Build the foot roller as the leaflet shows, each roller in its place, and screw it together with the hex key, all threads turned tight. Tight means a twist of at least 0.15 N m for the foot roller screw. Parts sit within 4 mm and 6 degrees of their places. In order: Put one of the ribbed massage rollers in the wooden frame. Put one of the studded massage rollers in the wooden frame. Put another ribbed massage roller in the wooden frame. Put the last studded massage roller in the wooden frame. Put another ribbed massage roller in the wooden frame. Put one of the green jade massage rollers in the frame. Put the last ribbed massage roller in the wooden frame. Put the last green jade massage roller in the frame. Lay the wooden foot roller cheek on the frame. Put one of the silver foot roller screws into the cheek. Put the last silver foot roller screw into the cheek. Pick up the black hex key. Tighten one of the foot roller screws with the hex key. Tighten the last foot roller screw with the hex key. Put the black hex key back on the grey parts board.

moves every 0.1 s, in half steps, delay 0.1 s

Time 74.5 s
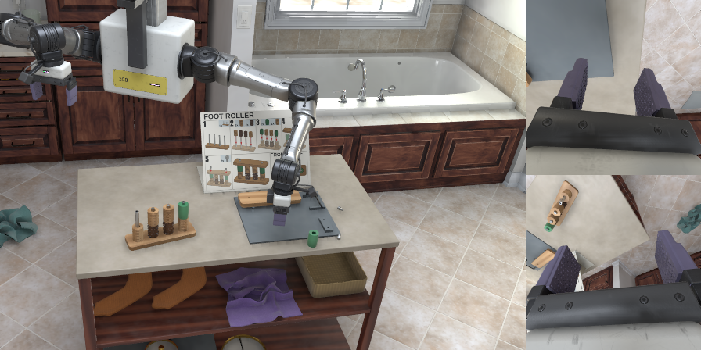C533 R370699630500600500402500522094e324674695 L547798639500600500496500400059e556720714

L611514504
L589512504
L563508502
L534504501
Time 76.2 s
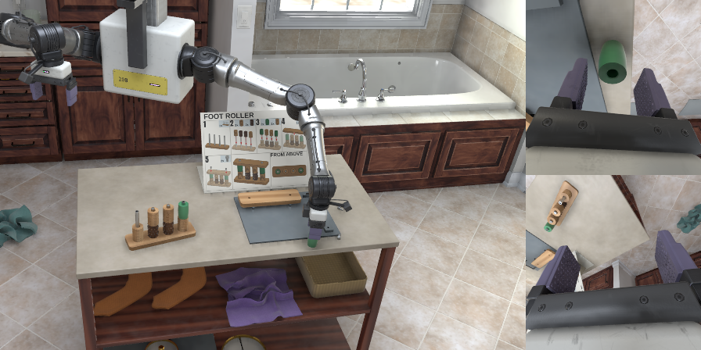C533 R370699630500600500402500522094e324674695 L571812640500600500496500400059e553725708

hold
L500502500
hold
hold
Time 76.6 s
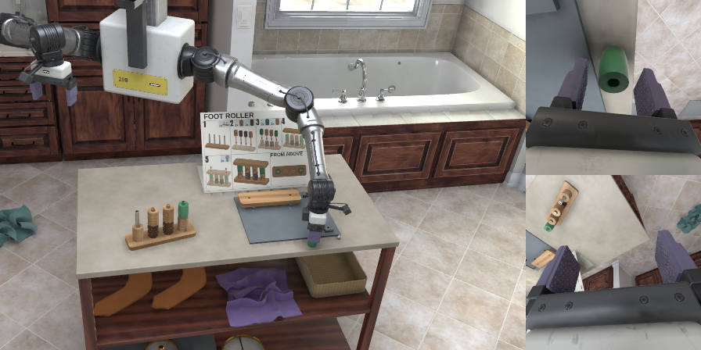C533 R370699630500600500402500522094e324674695 L571813640500600500496500400058e552726708

hold
hold
hold
L500480500
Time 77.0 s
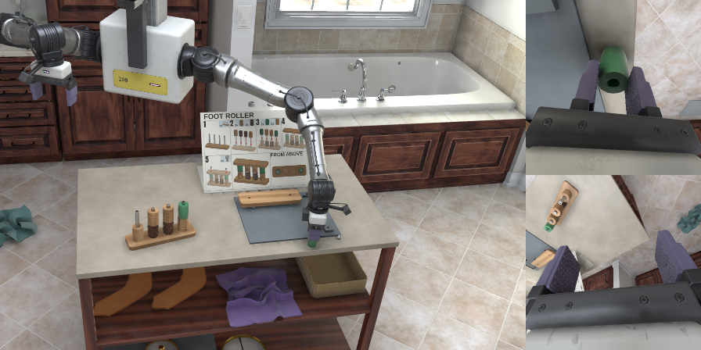C533 R370699630500600500402500522094e324674695 L571813640500600500496500400034e552726708

L500454500
L500422500500500500490
L495404498
L458412496
